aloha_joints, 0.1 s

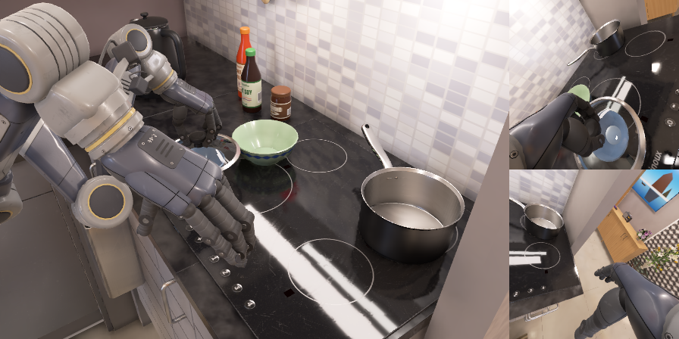R joints -62 73 42 88 -59 -98 -6, 521 16 249, 0 0 -100, 100 0 0, 96, tips 15 -12 123, 21 106 124, 4 106 125, -13 107 122, -28 104 102. L joints 1 42 58 118 -10 -114 -52, 377 430 105, -2 0 -100, -97 -25 2, 24, tips 15 -25 124, 21 -63 125, 4 -66 125, -13 -61 121, -27 -61 109. Torso joints 625. Camera 663 -298 576, -18 79 -58, 98 20 -2
[0.016, 0.725, 1.016, 2.056, -0.181, -1.983, -0.908, 0.25, 0.015, -0.025, 0.124, 0.021, -0.063, 0.125, 0.004, -0.066, 0.125, -0.013, -0.061, 0.121, -0.027, -0.061, 0.109, -1.077, 1.281, 0.728, 1.536, -1.034, -1.711, -0.101, 1.00, 0.015, -0.012, 0.123, 0.021, 0.106, 0.124, 0.004, 0.106, 0.125, -0.013, 0.107, 0.122, -0.028, 0.104, 0.102, 0.625]

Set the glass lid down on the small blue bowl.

[0.004, 0.723, 1.016, 2.053, -0.198, -1.989, -0.901, 0.10, 0.013, -0.034, 0.122, 0.021, -0.060, 0.124, 0.004, -0.062, 0.124, -0.013, -0.059, 0.120, -0.027, -0.062, 0.109, -1.077, 1.282, 0.727, 1.536, -1.034, -1.712, -0.101, 1.00, 0.015, -0.012, 0.123, 0.021, 0.106, 0.124, 0.004, 0.106, 0.125, -0.013, 0.107, 0.122, -0.028, 0.104, 0.102, 0.625]
